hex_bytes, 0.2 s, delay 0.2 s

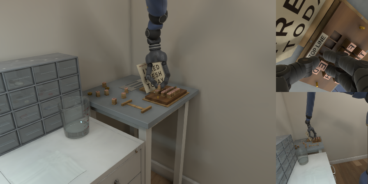R 109 346 1002, 13 98 -15, 98 -16 -14, 7, tips 0 -16 177, 15 11 177, -15 16 179. Base. Camera 409, 0 36 93, 100 1 0

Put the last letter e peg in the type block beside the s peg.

80A7F7819800800800FFF800800800800800800800800800800800800
